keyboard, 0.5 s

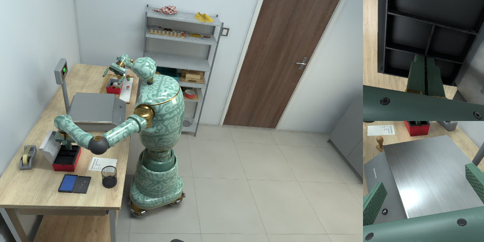R -382 895 1586, -27 40 -88, -94 -31 15, 110. L -513 1092 1039, 0 100 4, -100 1 -7, 1. Base. Camera 1157, 9 60 79, 99 -15 0

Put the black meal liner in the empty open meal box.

L> f41 z2
